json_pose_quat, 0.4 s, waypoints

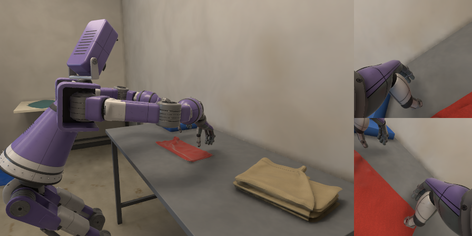R 664 -114 859, -7 -2 -100, 94 34 -7, 54, tips 15 12 124, 21 81 125, 4 82 125, -12 82 121. L 707 161 868, 21 3 -98, -97 -10 -21, 57, tips 15 -12 125, 21 -85 126, 4 -82 126, -13 -82 122. Base. Camera -15 -1122 1273, 45 87 -22, 89 -46 -1
{"right": {"position": [0.664, -0.114, 0.859], "rotation": [0.021, -0.576, -0.817, 0.028], "gripper": 0.054, "thumb": [0.015, 0.012, 0.124], "index": [0.021, 0.081, 0.125], "middle": [0.004, 0.082, 0.125], "ring": [-0.012, 0.082, 0.121]}, "left": {"position": [0.707, 0.161, 0.868], "rotation": [0.082, -0.738, 0.667, -0.067], "gripper": 0.057, "thumb": [0.015, -0.012, 0.125], "index": [0.021, -0.085, 0.126], "middle": [0.004, -0.082, 0.126], "ring": [-0.013, -0.082, 0.122]}, "base": [0.000, 0.000, 0.000]}

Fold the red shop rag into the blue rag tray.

{"right": {"position": [0.622, -0.097, 0.878], "rotation": [-0.005, -0.384, -0.923, -0.001], "gripper": 0.055, "thumb": [0.015, 0.011, 0.124], "middle": [0.004, 0.081, 0.125]}, "left": {"position": [0.688, 0.128, 0.880], "rotation": [0.044, -0.553, 0.831, -0.045], "gripper": 0.056, "thumb": [0.015, -0.011, 0.125], "index": [0.021, -0.082, 0.126], "middle": [0.004, -0.082, 0.125]}}
